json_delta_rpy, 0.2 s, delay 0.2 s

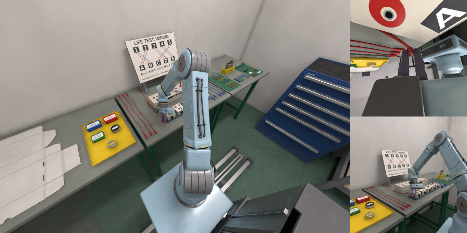R 460 -98 903, -35 36 -87, -71 -70 0, 11. Base. Camera 3 137 1497, 54 -40 -74, -60 -80 0

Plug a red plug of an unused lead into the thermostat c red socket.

{"arm": {"position": {"x": -22.3, "y": 31.1, "z": 35.7}, "grip": 0.00}}
